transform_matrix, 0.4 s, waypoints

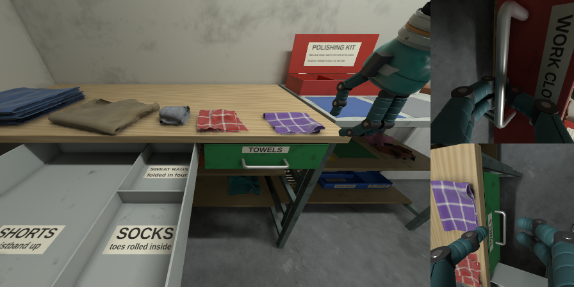R 499 -273 919, 37 2 -93, -93 -5 -37, 40, tips 0 -29 145, 12 28 146, -12 28 147. L 214 318 719, 79 -1 -61, 61 0 79, 0, tips 0 2 143, 12 0 145, -12 -1 144. Base. Head 0 33. Camera 198 0 1055, 84 0 -55, 0 -100 0
right matrix: 0.052 -0.929 0.367 0.499 -0.999 -0.048 0.019 -0.273 0.000 -0.367 -0.930 0.919; gripper: 0.040; thumb: 0.000 -0.029 0.145; index: 0.012 0.028 0.146; middle: -0.012 0.028 0.147
left matrix: 0.006 0.614 0.790 0.214 1.000 -0.003 -0.006 0.318 -0.001 0.790 -0.614 0.719; gripper: 0.000; thumb: 0.000 0.002 0.143; index: 0.012 0.000 0.145; middle: -0.012 -0.001 0.144
base: 0.000 0.000 0.000
head: 0.000 0.576

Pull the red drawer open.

right matrix: 0.052 -0.928 0.368 0.498 -0.999 -0.048 0.019 -0.273 0.000 -0.369 -0.930 0.920; thumb: 0.000 -0.029 0.146; middle: -0.012 0.028 0.146
left matrix: 0.007 0.621 0.784 0.193 1.000 -0.002 -0.008 0.317 -0.003 0.784 -0.621 0.719; thumb: 0.000 -0.023 0.125; index: 0.012 0.019 0.133; middle: -0.012 0.016 0.134
